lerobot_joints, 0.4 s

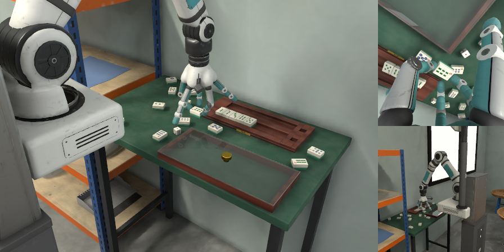R joints -1 32 118 1 27 -76, 532 13 80, 5 1 -100, 23 97 2, 40, tips 0 -28 146, 107 -35 134, 17 24 147, -16 22 146, -110 -36 132. Torso joints 697. Base. Camera -209 -632 612, 63 58 -52, 68 -73 1
{"j1.pos": -1.2, "j2.pos": 32.2, "j3.pos": 117.6, "j4.pos": 0.9, "j5.pos": 27.1, "j6.pos": -76.5, "grip.pos": 25, "thumb_x.pos": 0.0, "thumb_y.pos": -28.0, "thumb_z.pos": 146.3, "index_x.pos": 107.4, "index_y.pos": -34.9, "index_z.pos": 134.1, "middle_x.pos": 16.8, "middle_y.pos": 23.7, "middle_z.pos": 146.7, "ring_x.pos": -16.3, "ring_y.pos": 22.1, "ring_z.pos": 145.8, "little_x.pos": -110.0, "little_y.pos": -36.0, "little_z.pos": 131.8, "t1.pos": 696.7, "forward.pos": 0.0, "left.pos": 0.0, "turn_left.pos": 0.0}

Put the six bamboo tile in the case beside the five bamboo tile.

{"j1.pos": 8.2, "j2.pos": 39.2, "j3.pos": 104.5, "j4.pos": 2.7, "j5.pos": 31.5, "j6.pos": -43.8, "grip.pos": 25, "thumb_x.pos": 0.0, "thumb_y.pos": -27.0, "thumb_z.pos": 145.5, "index_x.pos": 107.4, "index_y.pos": -34.9, "index_z.pos": 133.1, "middle_x.pos": 16.6, "middle_y.pos": 21.8, "middle_z.pos": 146.0, "ring_x.pos": -16.1, "ring_y.pos": 21.8, "ring_z.pos": 145.6, "little_x.pos": -110.0, "little_y.pos": -36.0, "little_z.pos": 132.0, "t1.pos": 696.7, "forward.pos": 0.0, "left.pos": 0.0, "turn_left.pos": 0.0}
